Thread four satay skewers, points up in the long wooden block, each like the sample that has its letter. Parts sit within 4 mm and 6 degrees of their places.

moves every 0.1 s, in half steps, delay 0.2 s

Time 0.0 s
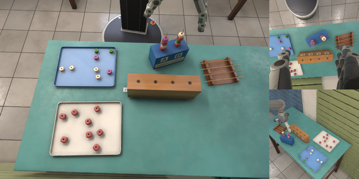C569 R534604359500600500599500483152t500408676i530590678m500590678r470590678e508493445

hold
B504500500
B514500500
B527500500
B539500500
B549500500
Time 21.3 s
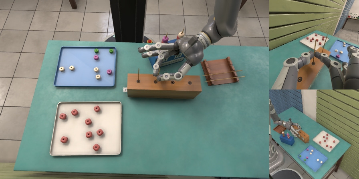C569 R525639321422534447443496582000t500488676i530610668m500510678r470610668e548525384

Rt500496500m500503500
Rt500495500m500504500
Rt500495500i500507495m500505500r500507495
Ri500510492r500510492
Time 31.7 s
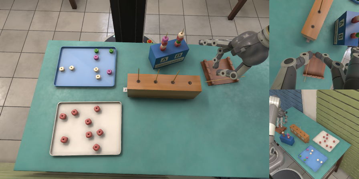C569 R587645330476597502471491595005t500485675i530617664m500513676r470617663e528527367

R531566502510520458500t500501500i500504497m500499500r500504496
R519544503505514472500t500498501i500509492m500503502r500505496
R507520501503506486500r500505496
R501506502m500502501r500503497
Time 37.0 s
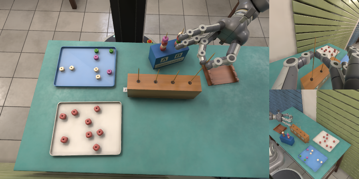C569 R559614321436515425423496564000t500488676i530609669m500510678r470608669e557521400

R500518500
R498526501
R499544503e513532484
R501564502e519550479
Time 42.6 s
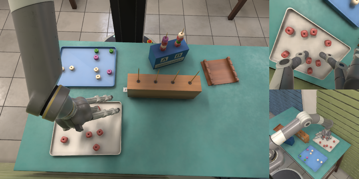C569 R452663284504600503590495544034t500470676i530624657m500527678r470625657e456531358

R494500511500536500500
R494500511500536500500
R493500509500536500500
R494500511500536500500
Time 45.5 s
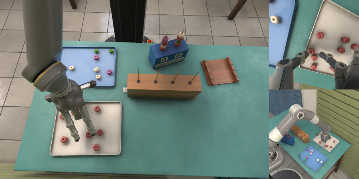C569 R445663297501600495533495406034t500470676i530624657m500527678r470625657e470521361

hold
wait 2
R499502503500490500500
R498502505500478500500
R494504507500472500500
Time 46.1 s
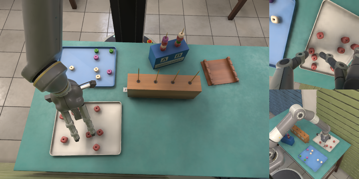C569 R445663297501600495534495406034t500470676i530624657m500527678r470625657e469520361

R494506507500472500500
R498516505501480497500
R498522501502490499500
R504516494
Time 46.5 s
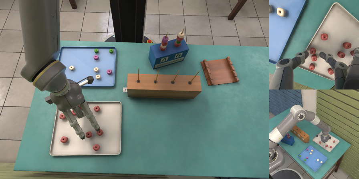C569 R444664298502600496552495415034t500470676i530624657m500527678r470625657e465521362

R508506488
R511500484
R511500484
R511500484
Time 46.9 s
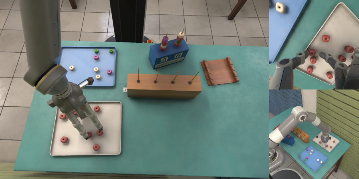C569 R445667296503600497555496416034t500470676i530624657m500527678r470625657e466524360

R509500485
R504506494
R498514501
R497516503
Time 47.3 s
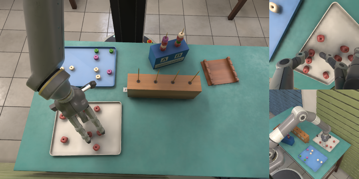C569 R447667293503600497555496416034t500470676i530624657m500527678r470625657e467525358

R498516501
R500510500
hold
Rt500505500m500494500
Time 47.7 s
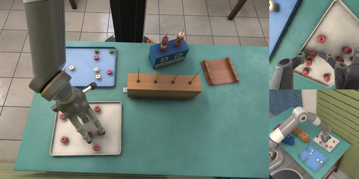C569 R447670294503600497554496416034t500470676i530624657m500527678r470625657e466527358

hold
Rt500505500m500494500
Rt500505500m500495500
Rt500502499m500497499
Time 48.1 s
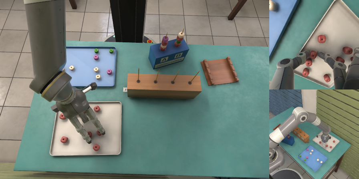C569 R446670294502600497554496416025t500474676i530624657m500522678r470625657e466527358

Rt500505498i500497502m500492497r500497502
Rt500508497i500493506m500488495r500493506
Rt500509497i500492506m500487495r500493506
R503484501i500492506m500488496r500492506
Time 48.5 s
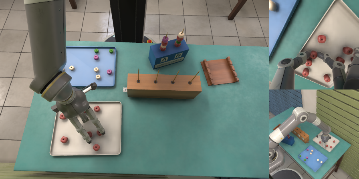C569 R447671294502600497555496416019t500476675i530621660m500519677r470622659e466527358

R507452501497502499500i500492506r500492506
R521424504497504499500i500492505r500492506
R544412512500506500500i500492505r500492505
R563416514503508501500i500492505r500492505
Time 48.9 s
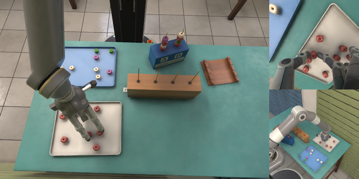C569 R449661294503600495553494416018t500477675i530611667m500518677r470612667e468520362

R572422515502508499500i500492505r500492505
R580428518502510499500i500492505r500492505
R582432519502510499500i500491504r500493504
R587436519502508499500
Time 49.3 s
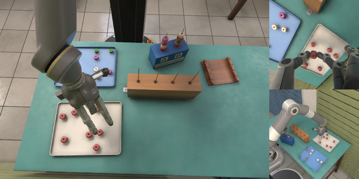C569 R464643298502600495548495412018t500477675i530602673m500518677r470603673e479506371

R589440519502508499500e557462541
R589444520503508501500e555468542
R594448521503508501500e546472541
R594450521502510499500
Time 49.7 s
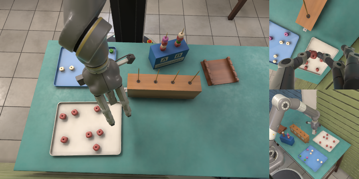C569 R484630302502600495542495409018t500477675i530595676m500518677r470599675e491497381

R594454521502510499500
R596456520500508500500
R598458521500508500500
R598462521502508499500
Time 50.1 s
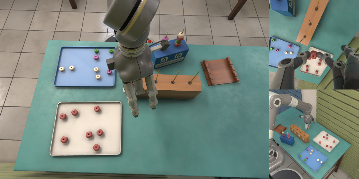C569 R505619307502600495535495406018t500477675i530595676m500518677r470598675e499492390

R599466523502508499500
R600468520500508500500
R603474521500508500500
R603482523502508499500
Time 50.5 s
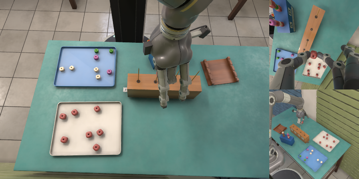C569 R527611312501600495529495404018t500477675i530595676m500518677r470598675e506490397

R603490523502508499500
R594504521500508500500
R575516518499506498500
R548518510499504498500
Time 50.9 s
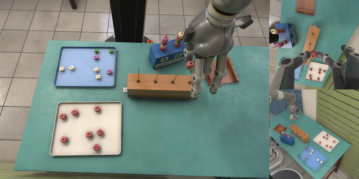C569 R550609317500600496522496403018t500477675i530595676m500518677r470598675e514491399

R519510505
hold
hold
hold
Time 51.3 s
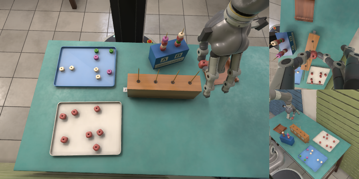C569 R556612319501600495520495402018t500477675i530595676m500518677r470598675e517493398

hold
R506516498500502500500
R512534497500504500500
R510538498
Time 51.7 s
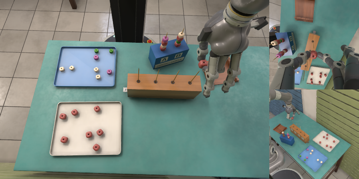C569 R556613319501600495520495402018t500477675i530595676m500518677r470598675e517493397

R502534499
R498534501
R498540501e515514489
R501554502
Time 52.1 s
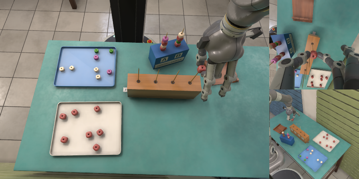C569 R557621318501600495519495402018t500477675i530595676m500518677r470598675e520496394

R501568502
R500572500
R500572500
R501564502
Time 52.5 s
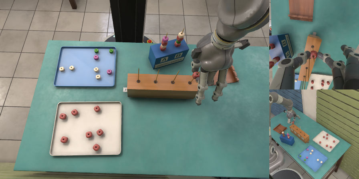C569 R558635318501600496519496402018t500477675i530595676m500518677r470598675e524502389

R501552502t500506498i500499501m500492497r500499500
R498528501t500502499i500500501m500497499
Rt500499500i500500499m500501500r500501500
Rt500498500i500500499m500502500r500501500
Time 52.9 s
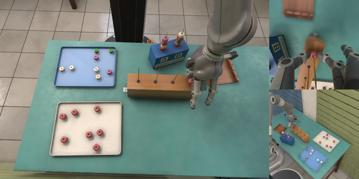C569 R558647319501600496519496402018t500477675i530595676m500518677r470597675e527507384

Rt500497500m500503500
Rt500497500i500501500
Ri500502499m500502500r500501499
Rt500499500i500509496m500503500r500508495
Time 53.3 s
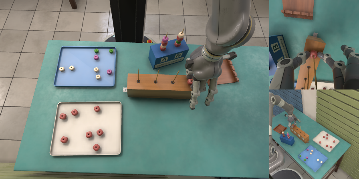C569 R558646319501600495519495402024t500474675i530595675m500521678r470599675e527507384

R500494500i500518490m500504500r500515491
R500466500500502500500i500517490r500519487
R496432502500504500500i500518488r500515489
R485410506500510500500t500499500i500513491r500512491
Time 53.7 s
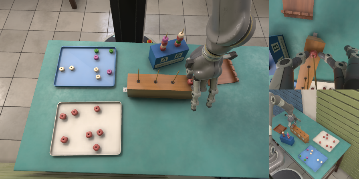C569 R558643318501600495518495402029t500473675i530610667m500525678r470612667e526505386

R471402508500518500500t500499501i500509493r500507494
R457406512502522499500i500504497r500504496
R442416516503522501500i500501499r500502498
R424434520503522501500i500504496
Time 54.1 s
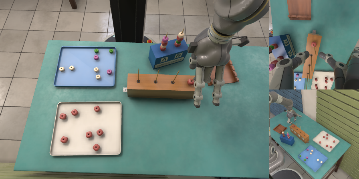C569 R552623320501600494506494400031t500472676i530622660m500526678r470623658e518494396

R412452523503522501500i500502498
R402474525501522502500i500503497
R396494527501522502500
R397510529503520501500
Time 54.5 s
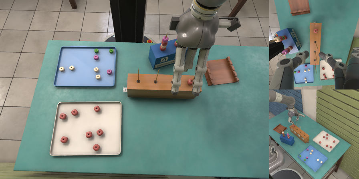C569 R533611325500600494489495401031t500472676i530622659m500526678r470625657e508486406

R398522526503520501500
R402532525501522502500
R404538524501522502500
R406544525501520502500e491500489
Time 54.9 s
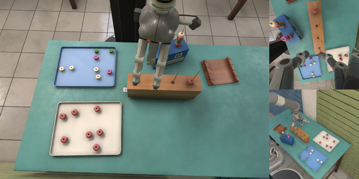C569 R510616331499600495473495404031t500472676i530622659m500526678r470625657e500483409

R408550524500522500500e492504482
R413554524500522500500
R414558524501522502500
R416562523499520503500
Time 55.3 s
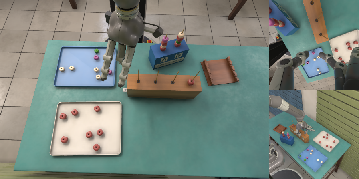C569 R490627336499600496457496410031t500472676i530622659m500526678r470625657e498485405

R420564521498520501500
R422568521500522500500
R424572520500522500500
R430578519498520501500
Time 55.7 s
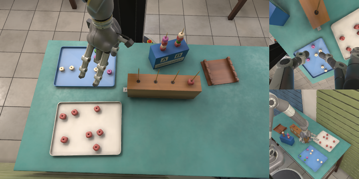C569 R472641341498600497443496418031t500472676i530622659m500526678r470625657e493490393

R436578519498520501500
R450570515498518501500
R465558509498514501500
R482532503498508501500
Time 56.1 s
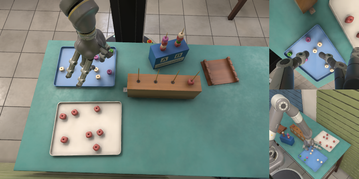C569 R458659344497600497431496427031t500472676i530622659m500526678r470625657e482499379

R494510502
hold
hold
R499498498
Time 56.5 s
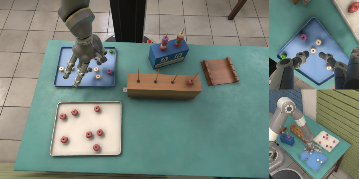C569 R455663345497600496429495430031t500472676i530622659m500526678r470625657e478502376

hold
R502508499
R502524499501502502500
R499534498
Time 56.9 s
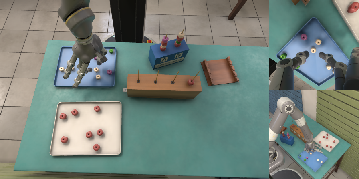C569 R455664345497600496429495430031t500472676i530622659m500526678r470625657e478502376

R500534500
R500524500
R500510500
hold
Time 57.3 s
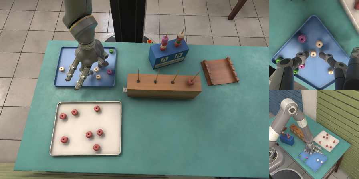C569 R455670345496600497428495430031t500472676i530622659m500526678r470625657e476507371

Rt500505500i500502498m500496500
Rt500505500
R500502500t500505500m500496500
Rt500505500m500496500
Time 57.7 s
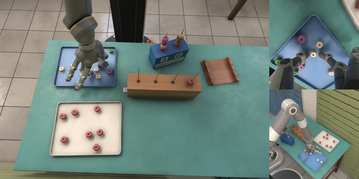C569 R455670345496600497428495430026t500474676i530622660m500523678r470625657e475507371

Rt500505500m500496500
Rt500501500m500499500
Rt500504499i500502498m500495499r500498502
Rt500506497i500498502m500490496r500494506
Rt500508497i500494505m500487495r500493506
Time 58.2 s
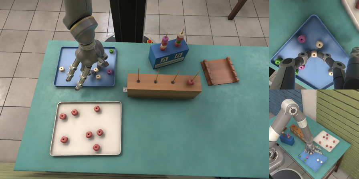C569 R455670345496600497428495430019t500478676i530621660m500520678r470625657e475507371

Rt500508497i500492506m500489496r500492506
R500484500500498500500t500507498i500491506m500491497r500492506
R504452500500496500500t500504499i500494505m500495499r500492506
R514422498500492500500t500503499i500494504m500496499r500492505
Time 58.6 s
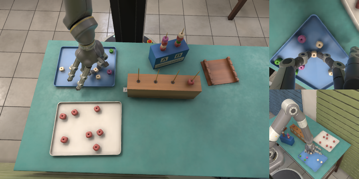C569 R455670345496600497429495430015t500480675i530614666m500518677r470616664e476506372

R527408493500486500500i500495503m500495498r500492505
R541406489500484500500t500504499m500493498r500494504
R553410486503482501500t500505499i500496502m500491497r500492504
R562416482503482501500t500506498i500495503m500490496
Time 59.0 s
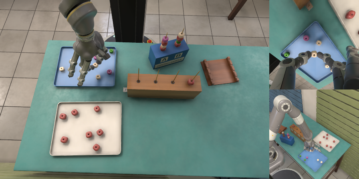C569 R460653344497600495434494425016t500480675i530607671m500519678r470607670e486494386

R569422479502482499500t500507498i500494503m500489496r500495503
R576428478502480499500i500494503m500488495r500495502
R580434479503480501500m500488496r500495502
R586440476501482502500t500508498i500496502
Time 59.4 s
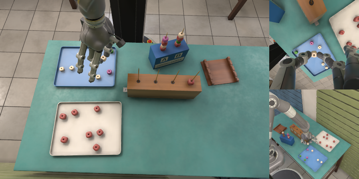C569 R474635340497600495445495416015t500480675i530601674m500518677r470600674e495486401

R587444476500482500500t500508497i500496502
R590448477502482499500
R592454476502482499500
R593458473500482500500
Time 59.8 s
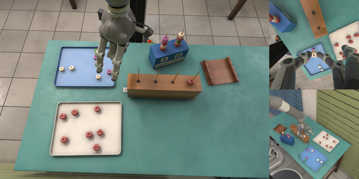C569 R493621335497600495458494410015t500480676i530596676m500518678r470595676e498483410

R596462474499482498500t500506498
R596466474501482497500t500504499m500492497
R597472473502482499500t500503499i500500499m500493498
R599478473500482500500t500502499i500503498m500495498r500503499
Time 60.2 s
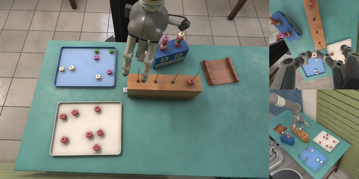C569 R514612330498600495471495405015t500481675i530595676m500518678r470595676e503483410

R599482473499482498500i500507497r500506497e540516483
R600490474499480498500i500509496m500496498r500509496
R601502472500480500500t500504499m500494498
R591514474500484500500i500502499m500495498r500503499
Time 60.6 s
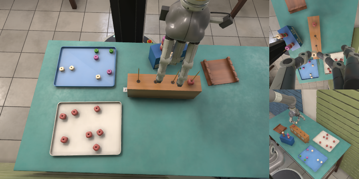C569 R536607324499600495485495401016t500479676i530600674m500519678r470599674e511487406

R570524481499488498500i500501499m500494498
R544522490499492498500t500505499i500499500m500492498r500498501
R515510496499496498500t500506498i500497502m500491497r500497502
Rt500505498i500495503m500492497r500496502
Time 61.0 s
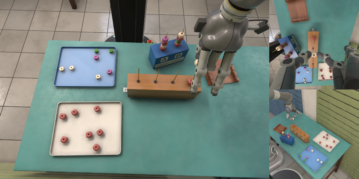C569 R555611319499600496496496400016t500480676i530603672m500519678r470604672e520493400

Rt500503499i500498501m500495498r500498501
Ri500502499r500502499
Ri500505497r500505497
R500502500i500505497r500505497
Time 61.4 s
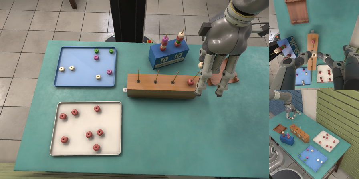C569 R556611319499600495497495400016t500480676i530600674m500519678r470600674e520493400

R507518501499502498500
R513536501499504498500i500502499
R511540500
R504534498
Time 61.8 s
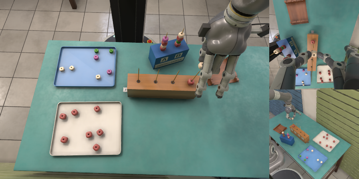C569 R557614319500600495496495400016t500480676i530605671m500519678r470605671e521494398

R498538501
R498548501
R501564502
R502574504
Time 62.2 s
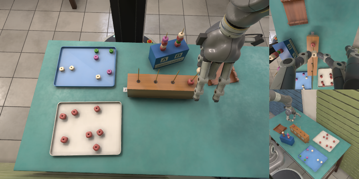C569 R558623319500600495495495400016t500480676i530606671m500519678r470605671e524498395

R499570503m500494498
R498556501m500495498
R498530501t500501500m500498500
Rt500499500m500501500
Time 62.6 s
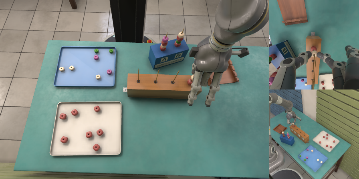C569 R558639319500600495495495400016t500480676i530606671m500519678r470605671e528504389

Rt500498500m500503500
Rt500496500m500504500
Rt500496500m500504500
R500500500t500496500i500502499m500502500r500502499
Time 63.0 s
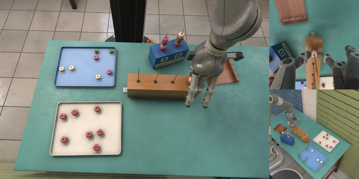C569 R558641319500600495495495400019t500478676i530606671m500521678r470605671e528504388

Ri500510493r500510493
R500494500t500496500i500514490m500503500r500514490
R497466499t500496500i500514490m500504500r500514490
R493436499i500510492r500510492
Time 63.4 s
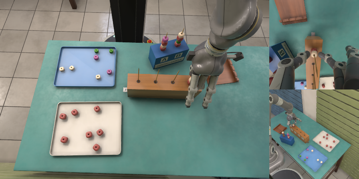C569 R558641319500600495495495400026t500474676i530611667m500524678r470611668e528504389

R479416496r500506495
R462410492i500503497
R442418486501502502500
R428432483r500501499
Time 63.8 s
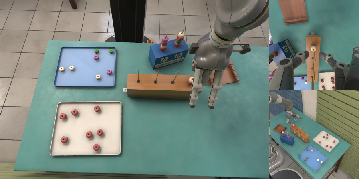C569 R555626319501600494495494400033t500471676i530623658m500527678r470623658e521496395

R415450480
R404468478
R399488478
R399500478500502500500e474498490
